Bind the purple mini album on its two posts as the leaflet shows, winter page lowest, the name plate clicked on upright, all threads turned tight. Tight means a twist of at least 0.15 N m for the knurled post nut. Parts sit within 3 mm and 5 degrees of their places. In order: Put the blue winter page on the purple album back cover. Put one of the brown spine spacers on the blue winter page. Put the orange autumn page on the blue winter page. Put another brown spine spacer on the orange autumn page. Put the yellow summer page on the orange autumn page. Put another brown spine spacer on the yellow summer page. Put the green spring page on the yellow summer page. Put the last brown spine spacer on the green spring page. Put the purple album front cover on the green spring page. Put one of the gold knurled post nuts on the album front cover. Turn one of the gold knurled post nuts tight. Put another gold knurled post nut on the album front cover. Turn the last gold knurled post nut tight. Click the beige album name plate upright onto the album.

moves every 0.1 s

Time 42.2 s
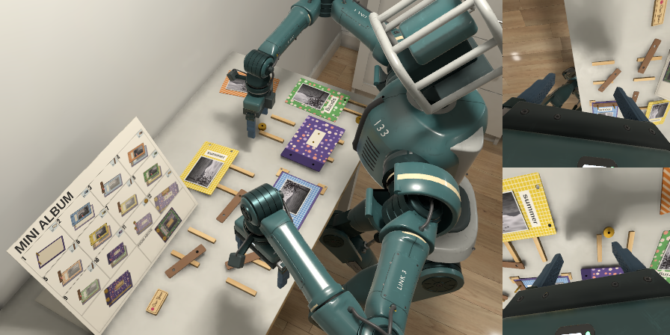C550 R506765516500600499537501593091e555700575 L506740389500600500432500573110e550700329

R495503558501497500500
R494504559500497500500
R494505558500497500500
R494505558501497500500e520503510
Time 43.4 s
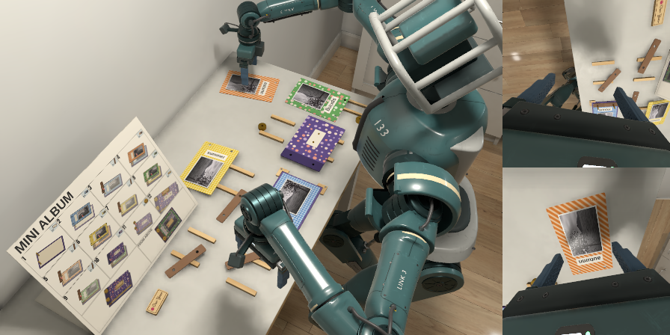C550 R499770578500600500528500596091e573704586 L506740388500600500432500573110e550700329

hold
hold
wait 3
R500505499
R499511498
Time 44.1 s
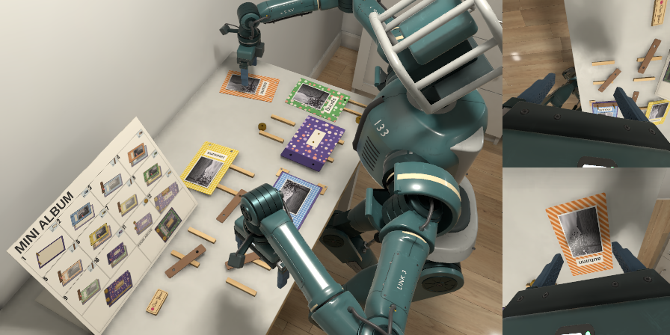C550 R499771577500600500528500596091e573704586 L506740388500600500432500573110e550700329

R499518498
R499521498
R499519499
R499515500500499501500
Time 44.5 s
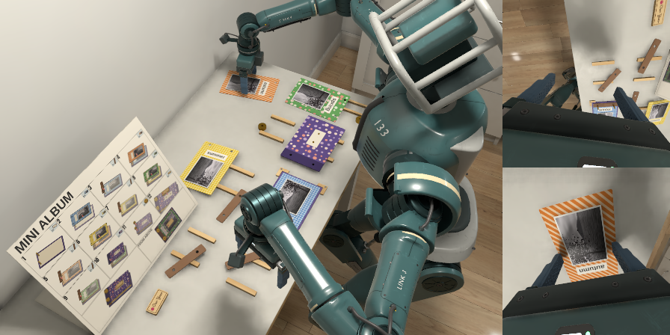C550 R499779577500600500528500596091e571707585 L506740389500600500432500573110e550700329

R500510500
R500507500
hold
R500501500
hold
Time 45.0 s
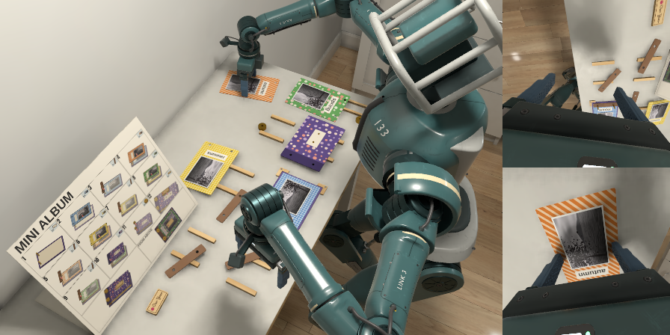C550 R499782577500600500527500596091e571708585 L506740389500600500432500573110e550700329

R500501500500500500460
R500501500500500500460
R500501500500500500460
R500501500500500500460
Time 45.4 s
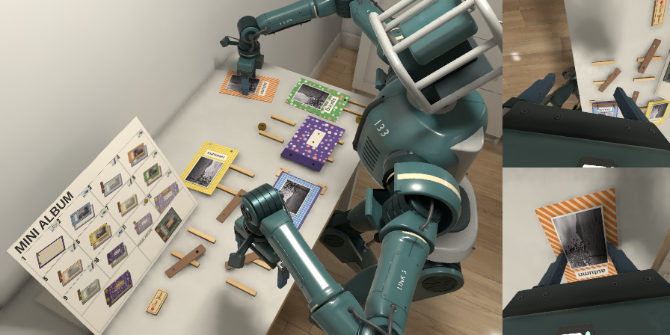C550 R499782577499600500527501596076e571708585 L506740388500600500432500573110e550700329

R500501500500500500490
R500501500500500500490
R500501500500500500490
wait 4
R500495500
R500488499500501500500
R501478495500503500500
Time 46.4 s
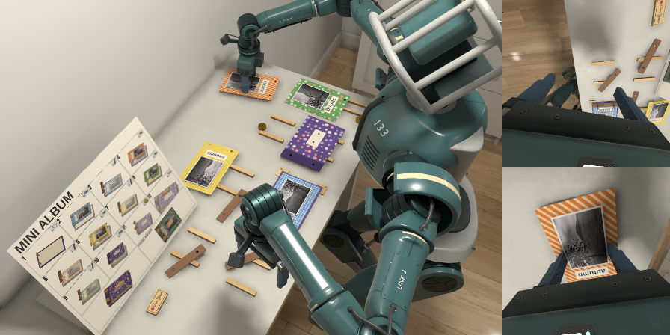C550 R499779576499600500528501596075e572708585 L506740389500600500432500573110e550700329

R503473488500506500500
R506476474500512500500
R509483462500518500500
R512488453500523500500e498493499
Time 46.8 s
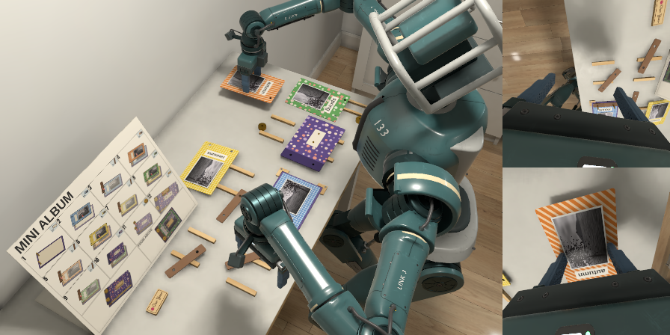C550 R502769564499600500547500588075e573705586 L506740389500600500432500573110e550700329

R513491449499525499500e495493498
R513495447499525499500e490495496
R513497447499525500500e488497495
R513498448499525500500e485496493
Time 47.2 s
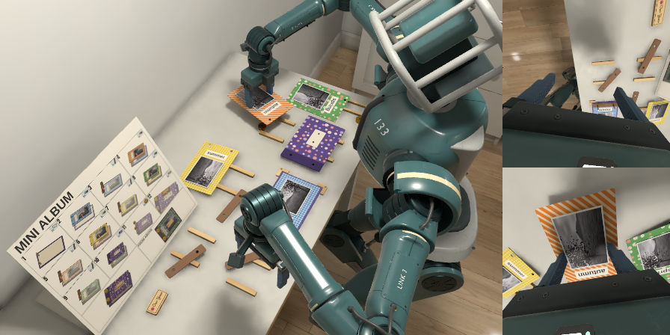C550 R508767542499600500576500565075e570702584 L506740389500600500432500573110e550700329

R513500448499525500500
R514502447500525500500
R513503447500525500500
R513505450499525500500
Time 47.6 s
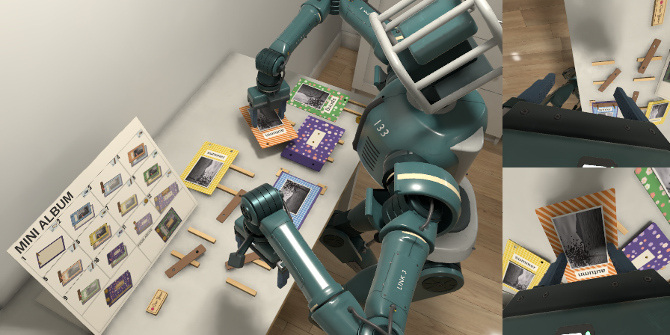C550 R514768520499600501594500534075e560701579 L506739388500600500432500573110e550700329

R512506454499523500500
R510505464499518500500
R506503477499512500500
R503502488
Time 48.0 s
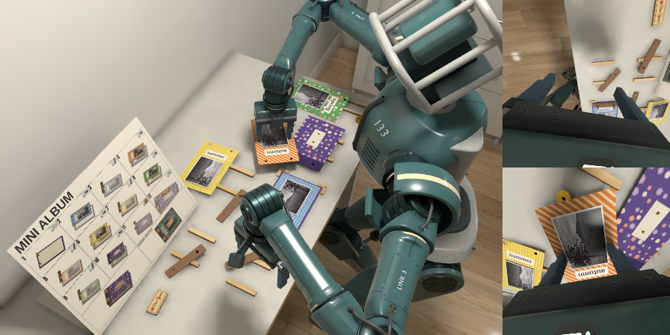C550 R517770507500600500599500512075e551702573 L506740388500600500432500573110e550700329

hold
R500500500500500500500
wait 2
B499502498
B499505495
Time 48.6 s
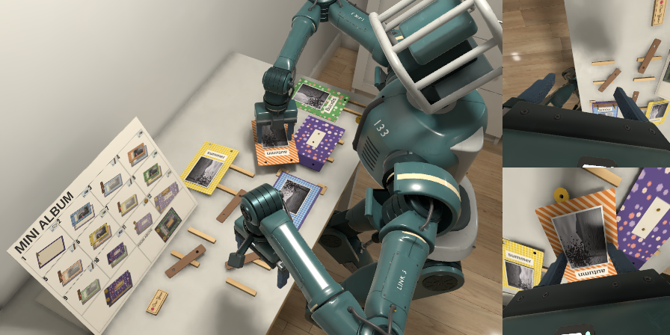C550 R518770506500600500599500511075e551703572 L506740389500600500432500573110e549700329

B499509491
B499513487
B499516484
B499520480
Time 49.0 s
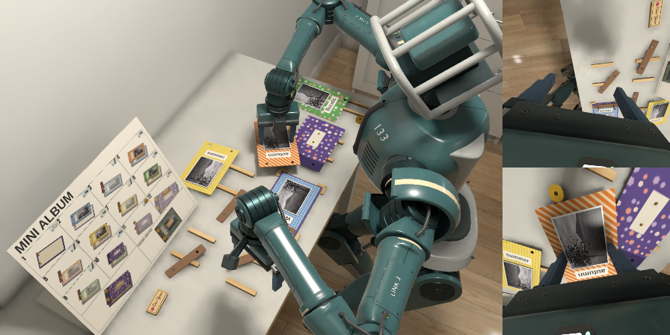C550 R519770504500600500600500508075e555703569 L504740387500600500435500576110e545700326

B499523477
B498526474
B498528472
B498532469
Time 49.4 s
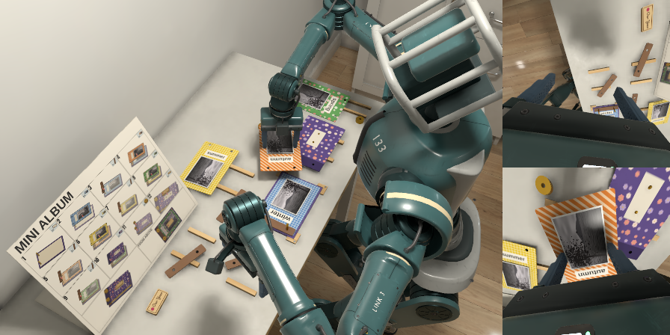C550 R521770501500600500600500501075e562703562 L498740384500600500440500580110e534700320

B498534466
B498535465
B498536463
B498538462
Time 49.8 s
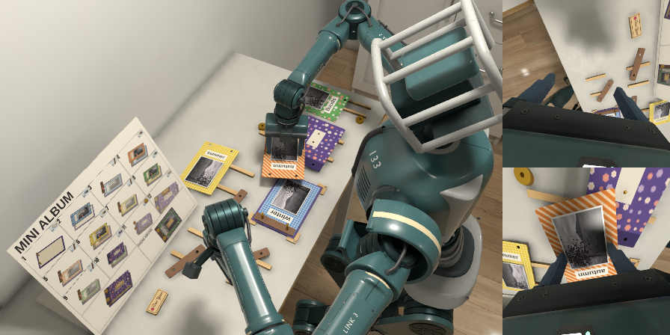C550 R525770493499600500599501490075e571703551 L489739380500600500449500586110e518700313

B498539461
B498540461
B498540460
B498540460
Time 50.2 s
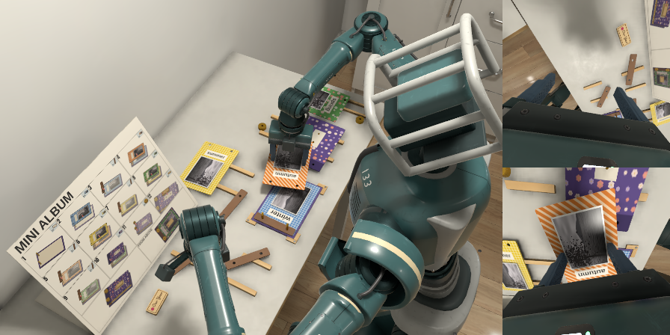C550 R527770485500600500598501478075e580703537 L478740378500600500460500591110e500700307

B498539461
B497538462
B497537463
B498536464
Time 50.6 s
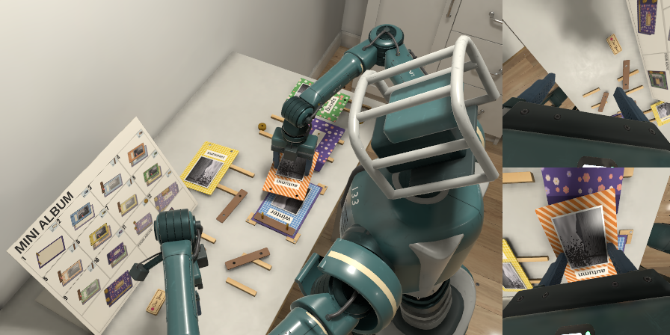C550 R529770478500600500595501468075e587703523 L468740376500600500470500595110e482700304

B498534466
B498531469
B498529472
B499526475
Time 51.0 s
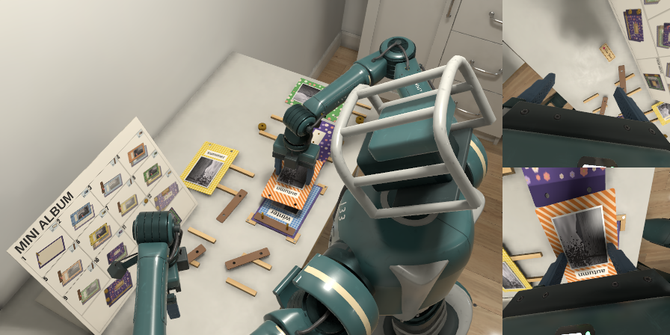C550 R529770471500600500591501459075e592703511 L459739375500600500479500598110e466700302

B499523477
B499519480
B498516484
B499512488
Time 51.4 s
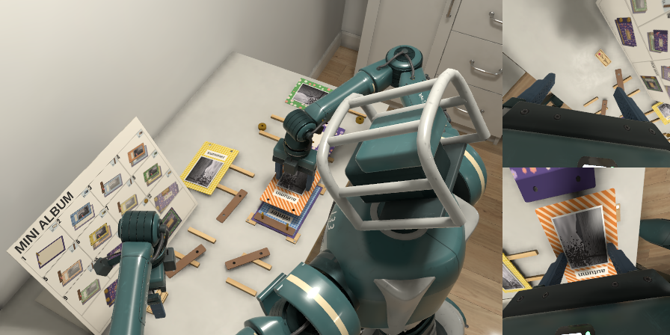C550 R529770467500600500589500454075e594703503 L454740376500600500485500599110e456700302

B499509491
B500505495
hold
hold
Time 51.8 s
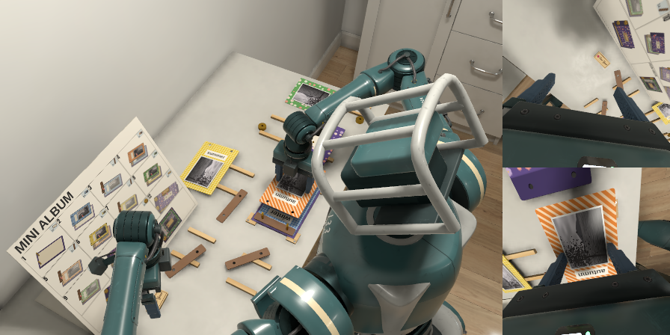C550 R529770466500600500588500452075e595703500 L452740376500600500487500599110e453700303

hold
hold
hold
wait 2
R498501495
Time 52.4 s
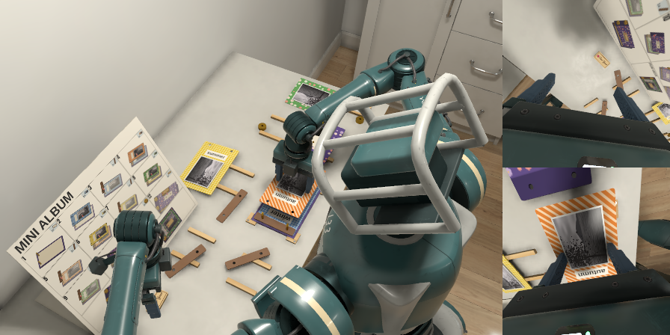C550 R529770466500600500588500452075e595703500 L452740376500600500487500599110e453700303

R495503490
R492505486
R491505485
R494506488
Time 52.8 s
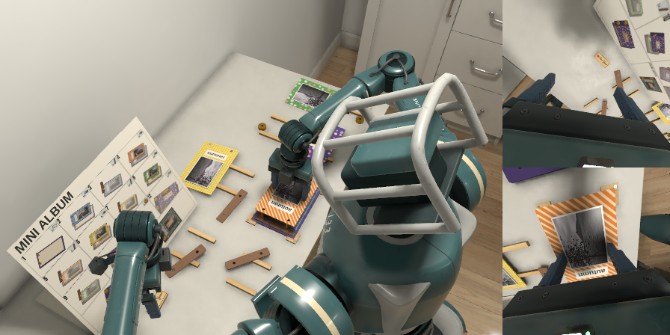C550 R526772460500600500588500452075e589704500 L452740376500600500487500599110e453700302

R497507494
R500511498
R500514500
R500514500
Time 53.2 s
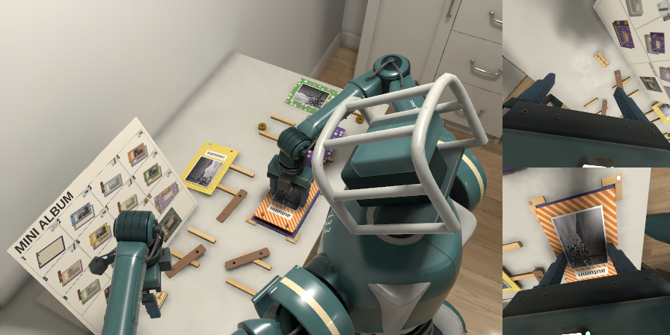C550 R526777459500600500588500452075e587706499 L452740376500600500487500599110e453700302

R500511500
R500506500
R500502500
hold
hold
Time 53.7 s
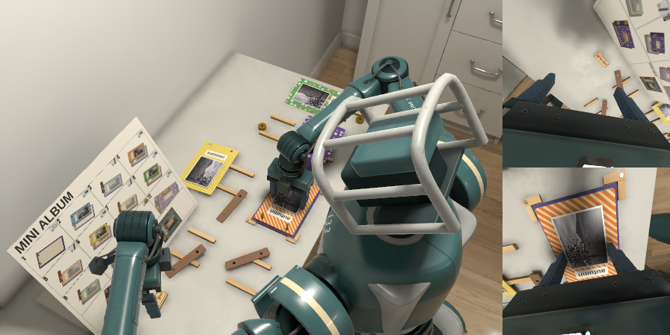C550 R526780459500600501588500452075e586708499 L452740376500600500487500599110e453700302

R500500500500500500510
R500500500500500500509
hold
hold
hold
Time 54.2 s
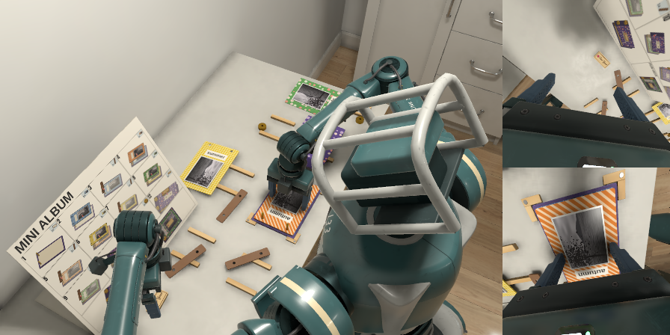C550 R526780459500600501588500452084e586708499 L452740376500600500487500599110e453700302

R500498500
R500493500
R499485500
R492480500500501500460
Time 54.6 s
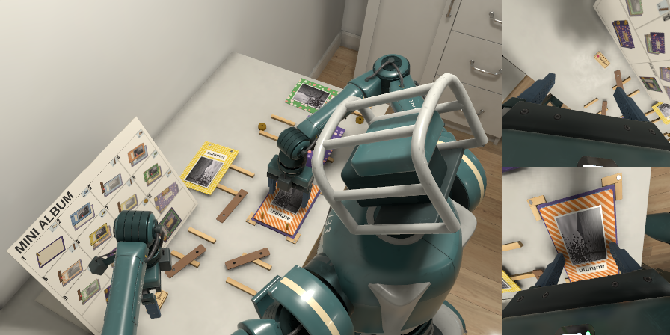C550 R525775459500600501588501452084e587706499 L452740376500600500487500599110e453700302

R483479499500502500460
R471483499500503500460
R462490498500504500463
R456496497500505500500e461496487
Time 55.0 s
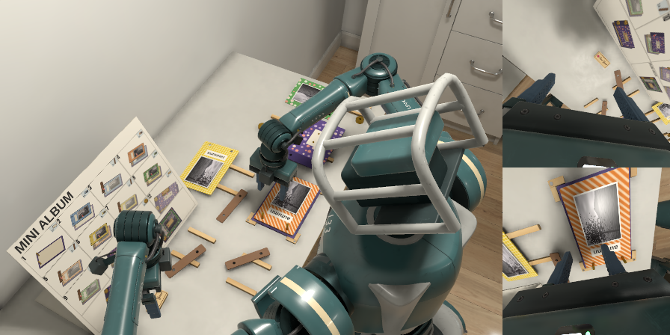C550 R512769458500600500585500447050e578703497 L452740376500600500487500599110e453700303

R454499497500505500500
R454500497500505500500
R457502497500505500500
R463503498500504501500
